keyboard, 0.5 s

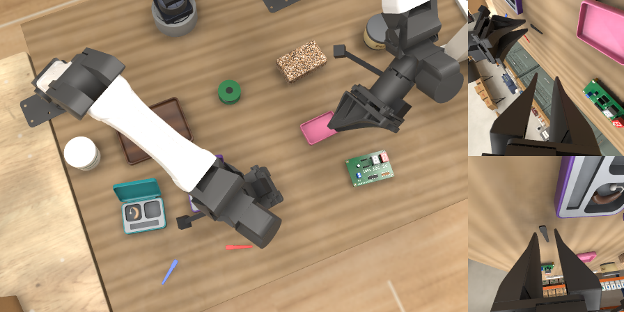R 30 914 138, 44 86 25, -46 -2 89, 22. L 201 839 281, -54 53 -65, 68 73 3, 22. Camera 1817, 0 97 25, 100 0 0

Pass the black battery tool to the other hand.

R> a93 r41 s19 i4 e4 l12 L> a32 f11 s32 k8 e16 l11
